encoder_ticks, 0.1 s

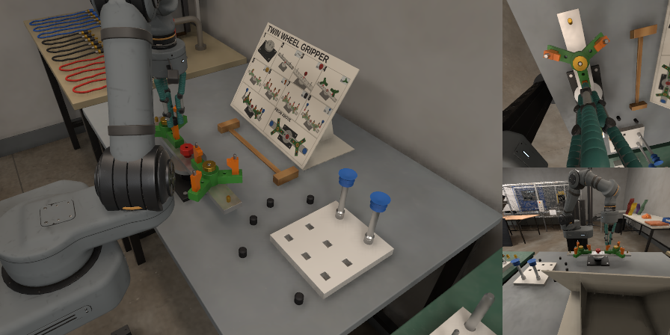R joints 8 -67 24 92 -21 75 -82, 412 297 1003, 0 1 -100, 87 50 1, 17. Torso joints 744. Base. Camera 108 -520 1523, 43 65 -63, 83 -56 0
2144,1290,2319,3098,1813,2896,1110,17,744,0,0,2048

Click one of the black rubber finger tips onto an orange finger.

2144,1289,2318,3099,1813,2896,1111,27,744,0,0,2048
